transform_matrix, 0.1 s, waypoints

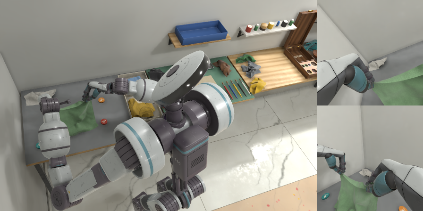R 647 145 209, 7 61 -79, 97 15 20, 0, tips 23 54 153, 31 68 156, 5 58 153. L 693 361 200, 14 1 -99, -99 -6 -14, 0, tips 20 -50 153, 30 -64 155, 4 -58 153. Base. Camera -381 511 1531, 45 -42 -78, -58 -81 10
right matrix: -0.244 0.967 0.072 0.647 0.781 0.152 0.605 0.145 0.574 0.204 -0.793 0.209; gripper: 0.000; thumb: 0.023 0.054 0.153; index: 0.031 0.068 0.156; middle: 0.005 0.058 0.153
left matrix: 0.057 -0.989 0.139 0.693 -0.998 -0.055 0.013 0.361 -0.005 -0.140 -0.990 0.200; gripper: 0.000; thumb: 0.020 -0.050 0.153; index: 0.030 -0.064 0.155; middle: 0.004 -0.058 0.153
base: 0.000 0.000 0.000

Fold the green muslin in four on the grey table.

right matrix: -0.245 0.965 0.090 0.682 0.779 0.141 0.611 0.136 0.577 0.219 -0.787 0.183; gripper: 0.001; thumb: 0.025 0.084 0.139; index: 0.029 0.042 0.145; middle: 0.007 0.050 0.149
left matrix: 0.064 -0.984 0.167 0.728 -0.998 -0.063 0.009 0.353 0.001 -0.168 -0.986 0.175; thumb: 0.025 -0.082 0.139; index: 0.028 -0.039 0.144; middle: 0.006 -0.050 0.149
base: 0.000 0.001 0.000
